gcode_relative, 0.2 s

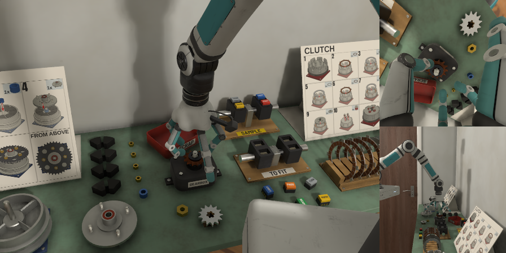R 493 323 119, 0 0 -100, -16 99 0, 56, tips 0 -42 144, 112 -37 129, 19 26 134, -20 27 135, -111 -36 131. Base. Camera -124 272 664, 79 8 -61, 13 -99 4

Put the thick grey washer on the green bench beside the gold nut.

G91 G1 X7.8 Y-3.7 Z-4.8 A-0.1 B0.2 C-4.7 S47.4
M100 (thumb) 0.0 6.2 -5.3
M100 (middle) -1.0 -1.8 -1.7
M100 (ring) 0.7 -1.3 -1.4
